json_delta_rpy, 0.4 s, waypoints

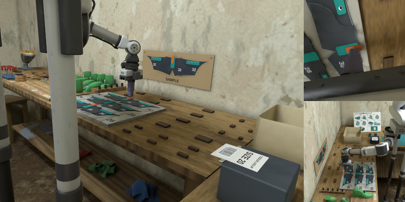R 693 127 43, 0 0 -100, 99 -16 0, 0. Base. Camera -150 -526 280, 82 52 -24, 54 -84 6

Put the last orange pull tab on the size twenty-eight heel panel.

{"arm": {"position": {"x": 8.5, "y": -80.7, "z": 32.7}, "rotation": {"roll": 0.0, "pitch": -0.1, "yaw": -0.1}, "grip": 0.36}, "base": {"forward": -0.3, "left": 0.2, "turn_left": 0.0}}
